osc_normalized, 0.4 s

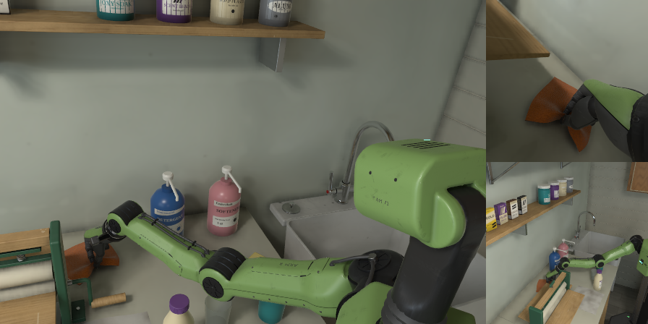R 768 -252 16, 4 9 -100, 94 -33 1, 0, tips 16 42 125, 17 58 125, 6 44 66, -10 41 58. Camera 133 399 800, 31 -83 -46, -92 -39 10

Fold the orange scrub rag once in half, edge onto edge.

[-0.158, 0.061, 0.088, 0.012, 0.087, -0.001, 0.99, -0.008, -0.039, 0.020, -0.008, 0.043, 0.014, 0.001, 0.007, -0.016, 0.000, 0.007, -0.006]
